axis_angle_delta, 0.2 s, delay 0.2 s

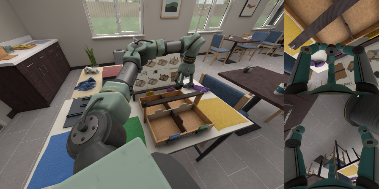R 335 -406 241, 0 0 -100, 0 100 0, 142, tips 0 -82 147, 71 41 147, -71 41 147. L 556 374 198, 0 0 -100, -94 34 0, 24, tips 0 20 145, 17 -10 145, -18 -10 145. Base. Head 58 40. Camera 70 72 548, 40 65 -64, 85 -53 0

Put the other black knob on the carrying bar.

right position: 0.0 0.0 0.0
left position: 3.3 -1.5 0.8; rotation: 0.08 -0.02 1.00 4.7; gripper: 1.0; thumb: 0.0 -1.4 -0.7; index: -2.0 0.9 -1.1; middle: 2.3 1.0 -1.4
base: 0.0 0.0 0.0
